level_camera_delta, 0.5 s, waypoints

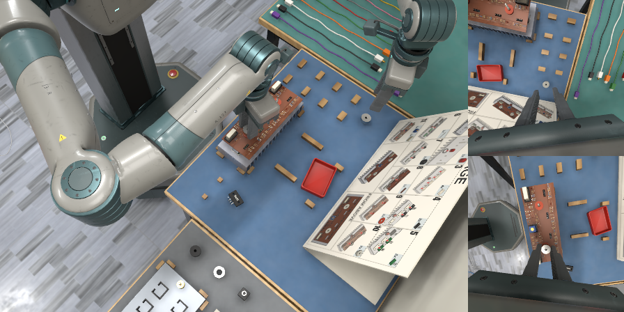R 37 824 426, 0 100 0, 54 0 -84, 24. L 339 808 495, -1 100 0, 34 0 94, 36. Base. Camera 920, 0 92 40, 100 0 0

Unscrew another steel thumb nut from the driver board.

R500500500500498500515 L500500500500500500500 B500500500
